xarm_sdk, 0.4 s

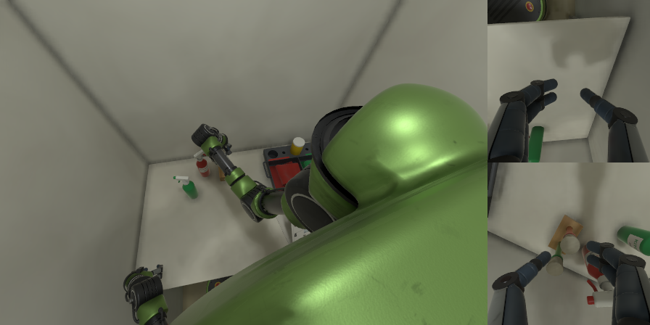R 573 -282 1009, 0 0 -100, -13 99 0, 54, tips 0 -36 145, 12 35 147, -12 35 146. L 348 254 892, 30 -11 -95, 58 81 10, 34, tips 0 26 146, 12 -25 146, -12 -25 147. Base. Head -38 57. Camera 87 -43 1781, 42 -33 -84, -62 -78 0
right.set_servo_cartesian([572.6, -281.9, 1009.0, 179.8, 0.1, -172.5])
right.set_gripper_position(361)
right.move_thumb(0.0, -35.8, 145.4)
right.move_index(11.5, 34.7, 146.6)
right.move_middle(-11.5, 34.9, 146.5)
left.set_servo_cartesian([348.2, 253.5, 892.0, 174.2, 17.9, 142.4])
left.set_gripper_position(231)
left.move_thumb(0.0, 26.2, 145.5)
left.move_index(11.5, -25.1, 146.3)
left.move_middle(-11.5, -25.3, 146.5)
base.move(0.0, 0.0, 0.0)
head.move(-38.3, 57.3)

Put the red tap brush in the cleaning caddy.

right.set_servo_cartesian([568.1, -283.0, 984.1, 179.8, 0.0, -172.0])
right.set_gripper_position(258)
right.move_thumb(0.0, -24.8, 143.4)
right.move_index(11.5, 25.7, 145.6)
right.move_middle(-11.5, 26.9, 145.5)
left.set_servo_cartesian([348.2, 253.6, 892.0, 174.1, 18.0, 142.4])
left.move_thumb(0.0, 26.7, 145.4)
left.move_index(11.5, -25.4, 146.7)
left.move_middle(-11.5, -25.2, 146.5)
